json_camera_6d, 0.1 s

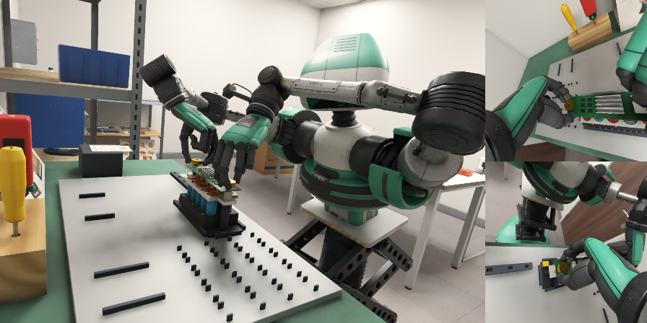R -111 -6 752, -13 96 23, 99 14 -2, 27, tips 15 26 125, 24 68 126, 6 68 125, -10 40 66, -21 39 59. L -23 36 620, -12 96 24, 51 -14 85, 28, tips 15 -25 124, 24 -68 125, 6 -69 125, -10 -40 65, -21 -39 59. Base. Camera 313, 13 -96 -24
{"right": {"position": [-0.111, -0.006, 0.752], "rotation": [0.053, -0.227, 0.972, 0.991, 0.135, -0.023], "gripper": 0.027, "thumb": [0.015, 0.026, 0.125], "index": [0.024, 0.068, 0.126], "middle": [0.006, 0.068, 0.125], "ring": [-0.010, 0.040, 0.066], "little": [-0.021, 0.039, 0.059]}, "left": {"position": [-0.023, 0.036, 0.620], "rotation": [-0.849, -0.228, 0.477, 0.513, -0.142, 0.846], "gripper": 0.028, "thumb": [0.015, -0.025, 0.124], "index": [0.024, -0.068, 0.125], "middle": [0.006, -0.069, 0.125], "ring": [-0.010, -0.040, 0.065], "little": [-0.021, -0.039, 0.059]}, "base": [0.000, 0.000, 0.000]}

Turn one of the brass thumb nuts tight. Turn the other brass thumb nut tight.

{"right": {"position": [-0.111, -0.006, 0.751], "rotation": [0.055, -0.228, 0.972, 0.990, 0.137, -0.024], "gripper": 0.027, "thumb": [0.015, 0.026, 0.124], "index": [0.024, 0.068, 0.126], "middle": [0.006, 0.068, 0.125], "ring": [-0.010, 0.040, 0.065], "little": [-0.021, 0.039, 0.060]}, "left": {"position": [-0.023, 0.036, 0.620], "rotation": [-0.848, -0.227, 0.479, 0.515, -0.143, 0.845], "gripper": 0.028, "thumb": [0.015, -0.025, 0.124], "index": [0.024, -0.068, 0.125], "middle": [0.006, -0.068, 0.125], "ring": [-0.010, -0.040, 0.066], "little": [-0.022, -0.040, 0.059]}, "base": [0.000, 0.000, 0.000]}
